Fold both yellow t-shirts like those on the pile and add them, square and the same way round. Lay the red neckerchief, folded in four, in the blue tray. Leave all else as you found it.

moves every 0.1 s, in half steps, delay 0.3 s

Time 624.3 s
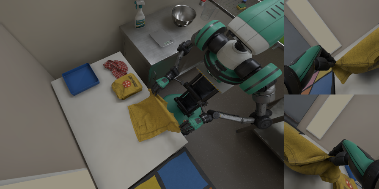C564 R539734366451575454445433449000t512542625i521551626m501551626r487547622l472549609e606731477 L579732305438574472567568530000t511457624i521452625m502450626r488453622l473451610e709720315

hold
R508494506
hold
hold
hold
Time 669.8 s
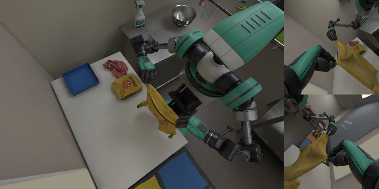C564 R519668353507584446544449426000t514541624i521549625m507550626r488547621l473549609e524700448 L557667296452584525550550429000t514461625i522448626m502452626r487453622l472451609e652694264

hold
hold
hold
hold
hold
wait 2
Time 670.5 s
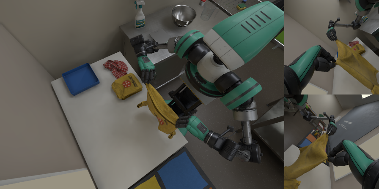C564 R519668353507584446544449426000t514541624i521549625m507550626r488547621l473549609e524700448 L557667296452584525550550429000t514461625i522448626m502452626r487453622l472451609e652694264

hold
hold
hold
hold
hold
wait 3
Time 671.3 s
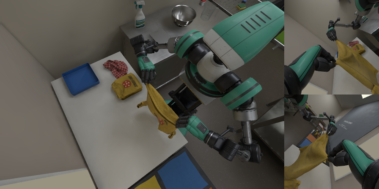C564 R519668353507584446544449426000t514541624i521549625m507550626r488547621l473549609e524700448 L557667296452584525550550429000t514461625i522448626m502452625r487453622l472451609e652694264

hold
R510500506 L512500506
R520502511500498498500 L522502511502500498500
R533504519500498496500 L535504519504502498500
R539508523500498496500 L541508521506502498500e538508511
R537512521500496496500 L537512519506502498500e536508511
R529514517500496494500 L531514517504504498500
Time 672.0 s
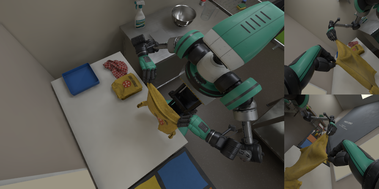C564 R523669356508584446544448426000t514541624i521549625m507550626r488547621l473549609e525701450 L561667299453584527550551430000t514461625i522448626m502452625r487453622l472451609e656694265

R518516511500496494500 L520516511504504498500
R510516506500498494500 L512516506504504498500
R502520500502498498500 L502520500502502496500
R496524498504498500500 L496524496498500496500
R490530494506500502500 L490530492496500496500
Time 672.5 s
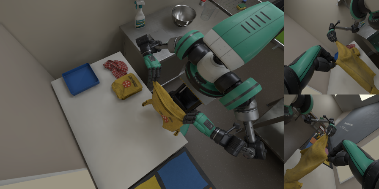C564 R529672360513583446543446428000t514541624i521549625m507550626r488547621l473549609e530706454 L568671302455583531549553431000t514461625i522448626m502452626r487453622l472451609e662698268

R486532490506500504500 L486532490496500496500
R482534489504500504500 L482534489496500496500
R480534487504500504500 L482534489496500496500
R480534487504500502500 L482532489496500498500
R482530489504500502500 L482530489496500498500
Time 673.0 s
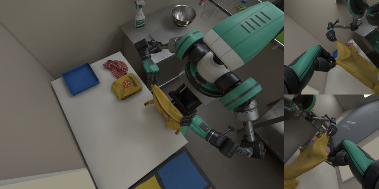C564 R527681358512585449544450426000t514541624i521549625m507550626r488547621l473549609e532707454 L565679300458586529551549429000t514461625i522448626m502452625r487453622l472451609e662699269

R482528489504500504500 L482528489494500498500
R482526489504502504500 L482526489
R482526489502502504500 L482526489496500498500
R482526489502500504500 L482528487496500498500
R482526487504500504500 L480526487494500498500
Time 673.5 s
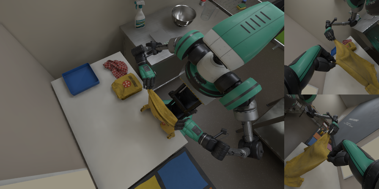C564 R521689355510588453545454424000t514541624i521549625m507550626r488547621l473549609e532708453 L560688297460588526552545427000t514461625i522448626m502452625r487453622l472451609e660700269

R480526487 L480526487
R480526487502500504500 L480526489496498498500
R480524487504500504500 L480526487496498498500
R478524487504502504500 L480524487496500498500
R477524485 L478524487496500498500
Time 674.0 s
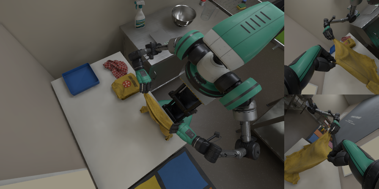C564 R517696351508589455546457423000t514541624i521549625m507550626r488547621l473549609e531709451 L555694294461589523552542426000t514461625i522448626m502452625r487453622l472451609e657702269

R477524485502500504500 L478524487494500498500
R477522485504500504500 L477524485
R477524485504500504500 L475522485496498498500
R475522485502502504500 L475522485496498498500
R475522485502502504500 L475522485496500498500
